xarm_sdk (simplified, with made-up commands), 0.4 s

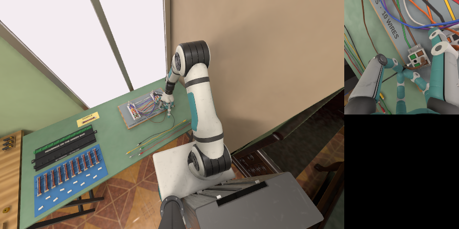R 543 60 40, -22 28 -93, 28 -90 -34, 5, tips 0 -9 132, 90 -29 145, 4 11 134, -7 6 131, -90 -29 145. Base. Camera 8 166 832, 50 -15 -85, -29 -96 0
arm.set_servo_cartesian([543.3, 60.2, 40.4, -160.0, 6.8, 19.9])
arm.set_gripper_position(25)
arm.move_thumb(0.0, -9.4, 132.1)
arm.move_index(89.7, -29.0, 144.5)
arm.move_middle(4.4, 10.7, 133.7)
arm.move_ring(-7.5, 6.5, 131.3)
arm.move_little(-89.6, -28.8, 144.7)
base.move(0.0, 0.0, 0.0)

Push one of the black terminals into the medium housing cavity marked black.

arm.set_servo_cartesian([556.0, 60.0, 48.4, -160.0, 6.6, 19.8])
arm.set_gripper_position(0)
arm.move_thumb(0.0, -3.8, 128.4)
arm.move_index(88.7, -29.0, 145.5)
arm.move_middle(1.6, 2.9, 127.8)
arm.move_ring(-2.2, 3.6, 129.4)
arm.move_little(-89.4, -28.7, 144.8)
